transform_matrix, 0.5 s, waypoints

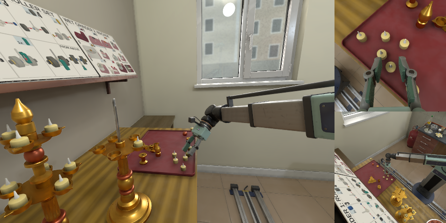R 513 -538 36, 57 48 -67, 65 -76 0, 35. Camera 474 121 403, 19 -95 -25, -98 -18 -6
matrix: 0.510 0.648 0.566 0.513 0.434 -0.762 0.481 -0.538 0.743 0.000 -0.670 0.036; gripper: 0.035

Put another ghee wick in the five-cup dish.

matrix: 0.511 0.647 0.566 0.513 0.435 -0.763 0.479 -0.539 0.741 0.001 -0.671 0.033; gripper: 0.020
